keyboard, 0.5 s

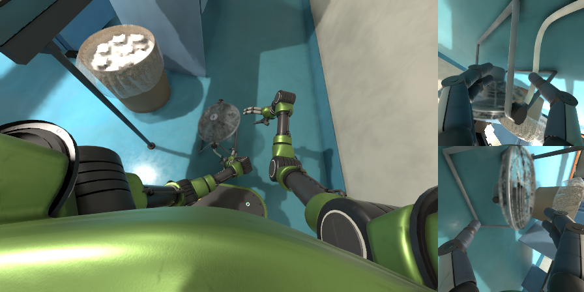R 193 741 524, -73 65 20, -64 -76 11, 107, tips 0 -63 145, 12 62 147, -12 62 147. L 53 911 353, -10 66 74, -77 41 -48, 60, tips 0 39 146, 12 -38 147, -12 -38 147. Camera 1079, 0 91 41, 100 0 0

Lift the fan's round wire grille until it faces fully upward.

R> d11 r24 s2 k1 l3 L> d3 r33 s25
